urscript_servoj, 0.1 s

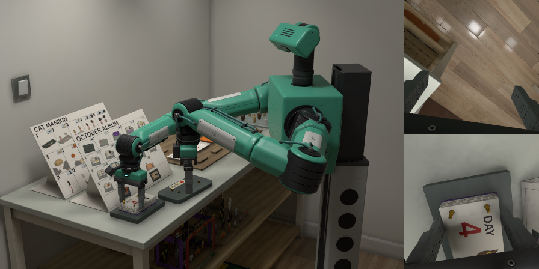R joints 79 -6 -84 56 -103 89 2, 661 128 55, 0 1 -100, 86 -52 0, 73. L joints 110 77 -93 118 102 -102 43, 457 407 252, 0 0 -100, 0 100 0, 110. Torso joints 583. Base. Camera 453 1839 876, -2 -95 -32, -100 2 0
servoj([1.3810, -0.1025, -1.4608, 0.9726, -1.8028, 1.5587, 0.0391]) # right
rq_move(85) # right
servoj([1.9194, 1.3402, -1.6231, 2.0651, 1.7784, -1.7832, 0.7450]) # left
rq_move(0) # left
set_torso([0.583])
set_base([0.000, 0.000, 0.0000])

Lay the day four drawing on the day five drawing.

servoj([1.3810, -0.1032, -1.4612, 0.9708, -1.8026, 1.5587, 0.0339]) # right
rq_move(94) # right
set_base([0.000, 0.000, -0.0001])
